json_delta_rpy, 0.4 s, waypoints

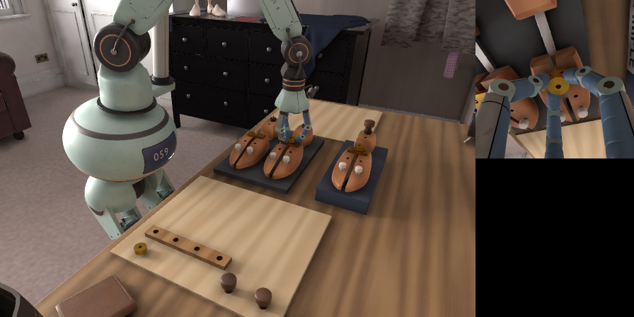R 391 190 89, 0 1 -100, 68 -73 0, 18, tips 0 -15 146, 20 8 146, -14 6 144. Base. Camera 701 -684 538, -42 76 -49, 88 48 0

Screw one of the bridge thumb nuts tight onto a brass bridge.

{"arm": {"position": {"x": 2.1, "y": -0.2, "z": 0.3}, "rotation": {"roll": -0.2, "pitch": -0.1, "yaw": 29.7}, "grip": 0.22, "thumb": {"thumb_x": 0.0, "thumb_y": -9.4, "thumb_z": 0.6}, "index": {"index_x": 6.7, "index_y": 4.6, "index_z": 0.4}, "middle": {"middle_x": -7.6, "middle_y": 4.4, "middle_z": 0.9}}, "base": {"forward": 0.0, "left": 0.1, "turn_left": 0.0}}
